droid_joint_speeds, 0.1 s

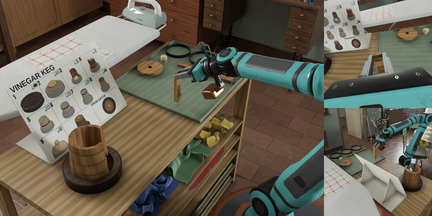R joints 19 -27 134 63 30 104, 547 -60 165, 86 18 -47, 21 -98 0, 25. Camera -172 965 938, 49 -63 -60, -79 -62 0

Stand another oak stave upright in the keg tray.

[0.00, 0.00, 0.05, 0.08, -0.02, -0.10, 0.87]
